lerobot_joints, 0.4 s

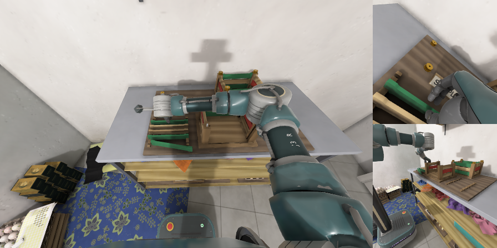R joints 86 16 -100 97 44 -78 90, 571 65 868, 5 -1 -100, 100 0 5, 15, tips 15 32 124, 23 62 125, 7 62 125, -10 40 66, -22 40 59. Torso joints 641. Base. Camera 130 -26 1358, 63 0 -78, -2 -100 -2
{"j1.pos": 86.2, "j2.pos": 15.7, "j3.pos": -99.9, "j4.pos": 97.1, "j5.pos": 44.4, "j6.pos": -78.2, "j7.pos": 89.7, "grip.pos": 16, "thumb_x.pos": 15.2, "thumb_y.pos": 31.6, "thumb_z.pos": 124.0, "index_x.pos": 23.3, "index_y.pos": 61.9, "index_z.pos": 125.5, "middle_x.pos": 6.7, "middle_y.pos": 62.1, "middle_z.pos": 125.3, "ring_x.pos": -10.0, "ring_y.pos": 40.5, "ring_z.pos": 66.0, "little_x.pos": -21.8, "little_y.pos": 39.6, "little_z.pos": 59.3, "t1.pos": 640.7, "forward.pos": 0.0, "left.pos": 0.0, "turn_left.pos": 0.0}

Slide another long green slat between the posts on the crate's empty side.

{"j1.pos": 83.6, "j2.pos": 15.8, "j3.pos": -100.7, "j4.pos": 96.0, "j5.pos": 41.6, "j6.pos": -76.4, "j7.pos": 90.5, "grip.pos": 16, "thumb_x.pos": 15.3, "thumb_y.pos": 31.6, "thumb_z.pos": 124.0, "index_x.pos": 23.4, "index_y.pos": 61.4, "index_z.pos": 125.5, "middle_x.pos": 6.7, "middle_y.pos": 62.2, "middle_z.pos": 125.3, "ring_x.pos": -10.0, "ring_y.pos": 40.6, "ring_z.pos": 65.5, "little_x.pos": -21.7, "little_y.pos": 39.6, "little_z.pos": 59.4, "t1.pos": 640.7, "forward.pos": 0.0, "left.pos": 0.1, "turn_left.pos": 0.0}
